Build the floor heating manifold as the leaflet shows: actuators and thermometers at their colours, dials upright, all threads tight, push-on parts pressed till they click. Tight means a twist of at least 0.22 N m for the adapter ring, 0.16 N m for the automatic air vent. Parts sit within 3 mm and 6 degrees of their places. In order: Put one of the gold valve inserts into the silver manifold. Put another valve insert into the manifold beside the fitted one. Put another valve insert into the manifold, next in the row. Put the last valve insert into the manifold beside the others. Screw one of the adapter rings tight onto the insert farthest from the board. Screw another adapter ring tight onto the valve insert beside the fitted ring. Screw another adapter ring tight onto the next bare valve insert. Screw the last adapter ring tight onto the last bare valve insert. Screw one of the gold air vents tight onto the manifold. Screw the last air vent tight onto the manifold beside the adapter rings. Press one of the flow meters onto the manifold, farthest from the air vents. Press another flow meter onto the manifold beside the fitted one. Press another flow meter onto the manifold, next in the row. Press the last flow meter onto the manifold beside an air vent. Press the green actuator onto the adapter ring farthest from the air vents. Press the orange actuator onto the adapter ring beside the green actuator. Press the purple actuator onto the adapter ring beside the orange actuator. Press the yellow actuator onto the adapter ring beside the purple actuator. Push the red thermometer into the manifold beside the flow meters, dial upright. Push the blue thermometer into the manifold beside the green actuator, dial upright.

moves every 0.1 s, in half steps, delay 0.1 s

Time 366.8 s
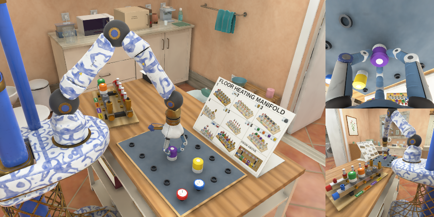C531 R511686468500600499553500585038t500473646i522513646m476514646e458564486

hold
hold
R500482500500498500500e491494505
R499464503500496500500e479484506
R493450509500490500500e467474502
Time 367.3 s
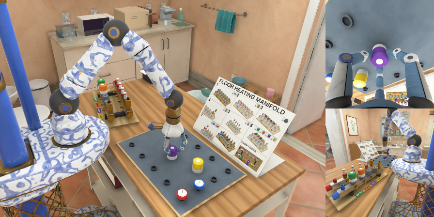C531 R511683468500600499552500586038t500473646i522513646m476514646e457564487

R484442514500486500500e457468499
R473436529500480500500
R459436543500478500500
R445444559501476502500
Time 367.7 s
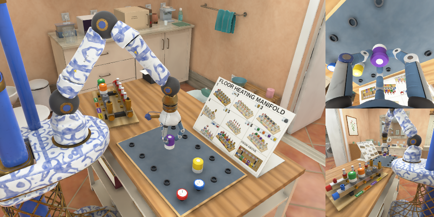C531 R507671472501600500541500591038t500473646i522513646m476514646e448557487

R436454569501474502500
R432464575498474501500
R427472579498472501500
R425480579501472502500
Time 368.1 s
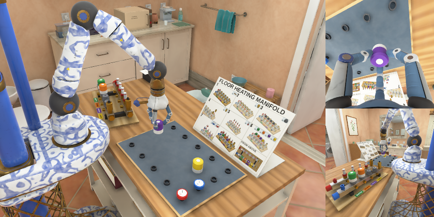C531 R493662487501600499524500597038t500473646i522513646m476514646e431548485

R425484579501472502500
R426486581501474502500
R424488582501474502500
R424488582501472502500
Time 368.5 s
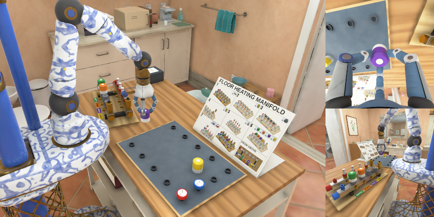C531 R478659505501600500504500600037t500473646i522513646m476514646e420545482

R426486581501472502500
R426486581501472502500
R426488581501472502500
R426488581501474502500
